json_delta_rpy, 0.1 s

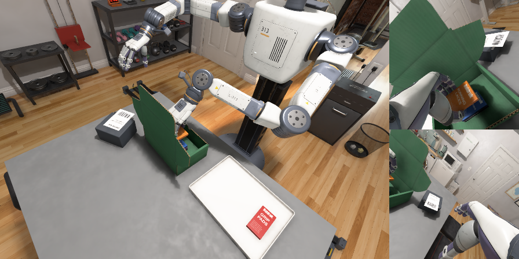R 553 -402 212, 26 5 -97, 95 17 26, 96, tips 15 -12 123, 21 106 124, 4 106 125, -13 107 122, -28 104 102. L 611 -56 116, 2 1 -100, -99 10 -2, 50, tips 14 -11 124, 21 -77 125, 4 -76 125, -13 -76 122, -28 -72 109. Base. Camera 930 329 655, -51 -45 -73, -72 69 8

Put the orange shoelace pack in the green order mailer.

{"left": {"position": {"x": 0.0, "y": -0.1, "z": -2.1}, "grip": 0.37}}
